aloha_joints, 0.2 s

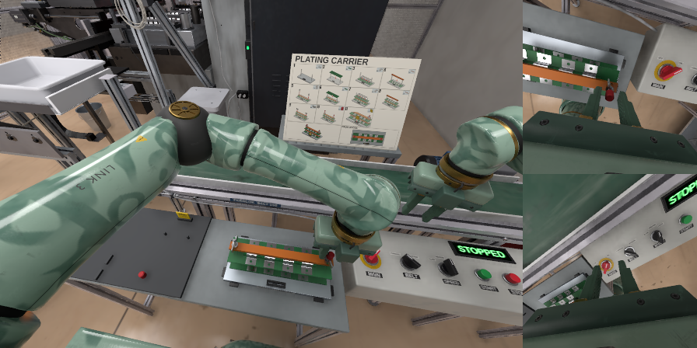R joints 86 62 -79 111 -132 113 32, 446 -303 993, 0 0 -100, -34 -94 0, 31. L joints 97 -10 -104 92 116 -91 128, 342 -117 930, 1 0 -100, 0 -100 0, 30. Torso joints 336. Base. Head 9 46. Camera 146 13 1374, 69 11 -72, 16 -99 0
[1.693, -0.167, -1.818, 1.598, 2.028, -1.583, 2.236, 0.27, 1.506, 1.074, -1.386, 1.945, -2.296, 1.979, 0.553, 0.28, 0.336, 0.000, 0.000, 0.000, 0.162, 0.801]

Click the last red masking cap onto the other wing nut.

[1.748, -0.154, -1.788, 1.622, 2.089, -1.608, 2.245, 0.27, 1.506, 1.074, -1.386, 1.946, -2.296, 1.979, 0.553, 0.28, 0.337, 0.000, 0.000, 0.000, 0.162, 0.801]
